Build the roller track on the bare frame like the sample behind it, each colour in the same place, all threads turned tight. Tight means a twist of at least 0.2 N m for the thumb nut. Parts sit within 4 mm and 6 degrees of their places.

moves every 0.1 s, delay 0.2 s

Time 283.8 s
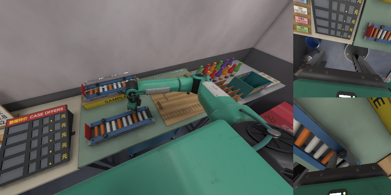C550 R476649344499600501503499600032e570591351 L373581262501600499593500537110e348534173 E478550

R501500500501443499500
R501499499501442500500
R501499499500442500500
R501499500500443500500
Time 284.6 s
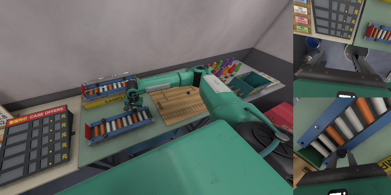C550 R476649344498600501400498493032e569581354 L373580261501600499593500537110e348534172 E478550

R501499500500443500500
R501499500500446500500e497487503
R501499499501465500500
R501499499
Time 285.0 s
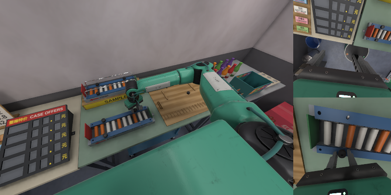C550 R476649344498600501437499422032e568576355 L373581262501600499593500537110e348534173 E478550

R501499499500498500500
hold
hold
R501500499500524500483
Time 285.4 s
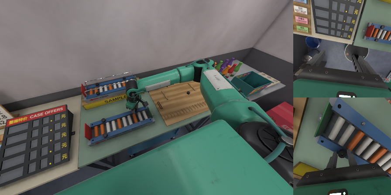C550 R476649344498600501455500410032e568575356 L373580261501600499593500537110e348534173 E478550

R501500499499547500500
R502500499499557501500
R501500499499557501500
R501500499499557501500
